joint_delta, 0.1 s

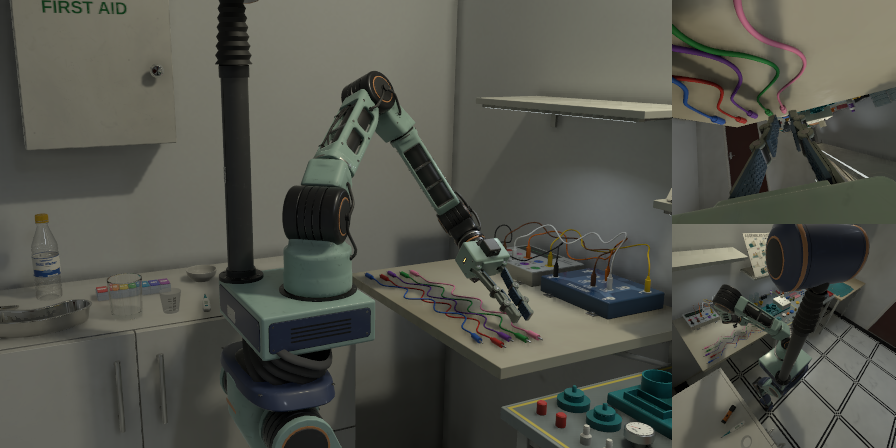R joints -48 52 -33 112 -36 51 -40, 452 -79 43, 1 -85 -53, 100 1 0, 21. Torso joints 373. Base. Camera -482 -1178 555, 41 88 -23, 91 -42 0

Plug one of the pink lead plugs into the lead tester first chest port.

R519512493506489473503500
